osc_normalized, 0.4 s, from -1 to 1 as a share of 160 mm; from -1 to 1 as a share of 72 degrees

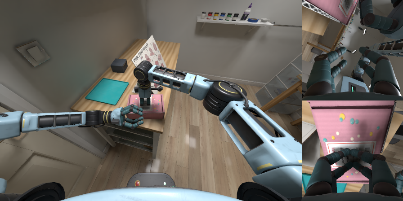R 510 33 80, 3 0 -100, -100 -2 -3, 0, tips 19 -12 126, 19 3 123, -19 7 125, -19 -6 125. L 384 52 128, 5 -100 -3, 47 0 88, 28, tips 19 23 131, 19 -22 131, -19 -22 131, -19 23 131. Base. Head 0 50. Camera 131 1 548, 64 0 -77, 0 -100 0

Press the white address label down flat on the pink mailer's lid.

[-0.002, 0.000, 0.001, 0.000, 0.000, 0.000, 0.09, 0.000, -0.081, 0.013, 0.000, 0.082, 0.014, 0.000, 0.088, 0.018, 0.000, -0.087, 0.018, -0.002, 0.000, 0.001, 0.000, 0.000, 0.000, 0.48, 0.000, 0.000, 0.000, 0.000, 0.000, 0.000, 0.000, 0.000, 0.000, 0.000, 0.000, 0.000, 0.000, 0.000, 0.000, 0.000, 0.000]
